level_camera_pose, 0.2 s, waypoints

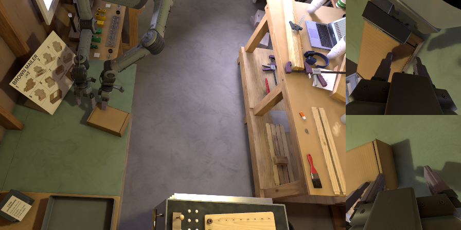R -348 1304 662, 9 86 -50, -91 27 31, 94. L -236 1305 664, -15 88 -45, 2 46 89, 51. Base. Camera 2238, 13 89 43, 99 -15 0
R413826415509586450409527531094 L441826416485588455502546589051 B500500500

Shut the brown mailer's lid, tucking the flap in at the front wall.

R413829416507588453408524531094 L441827416485588455502545589051
